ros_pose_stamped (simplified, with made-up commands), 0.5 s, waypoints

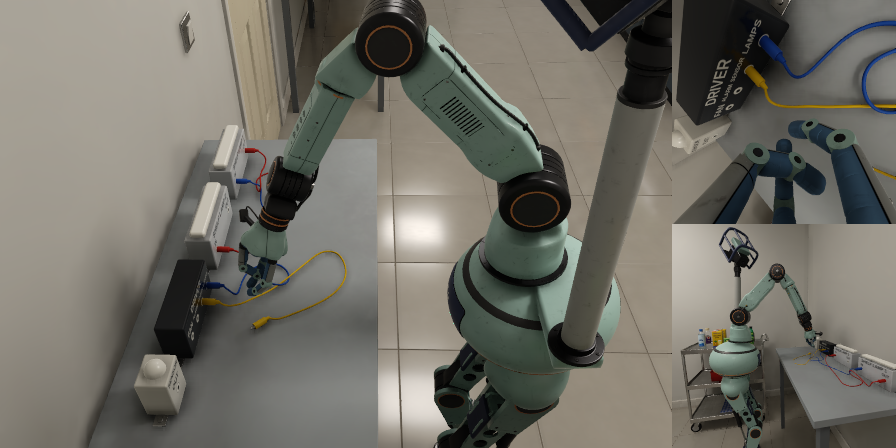R 531 25 85, 39 29 -87, -89 -11 -44, 22, tips 0 28 102, 12 7 146, -12 7 147. Base. Camera 272 828 982, 6 -74 -67, -100 -5 -4
pose: {position: {x: 0.5306, y: 0.0250, z: 0.0852}, orientation: {x: -0.742, y: 0.621, z: -0.059, w: 0.246}}
gripper: {position: 0.0216}
thumb: {thumb_x: 0.0000, thumb_y: 0.0284, thumb_z: 0.1025}
index: {index_x: 0.0125, index_y: 0.0067, index_z: 0.1461}
middle: {middle_x: -0.0119, middle_y: 0.0070, middle_z: 0.1466}
base: {forward: 0.0000, left: 0.0000, turn_left: 0.000}

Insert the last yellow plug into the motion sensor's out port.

pose: {position: {x: 0.4857, y: 0.0391, z: 0.0606}, orientation: {x: -0.892, y: 0.410, z: -0.074, w: 0.175}}
gripper: {position: 0.0219}
index: {index_x: 0.0131, index_y: 0.0064, index_z: 0.1463}
middle: {middle_x: -0.0121, middle_y: 0.0064, middle_z: 0.1466}
base: {forward: -0.0007, left: 0.0001, turn_left: 0.000}
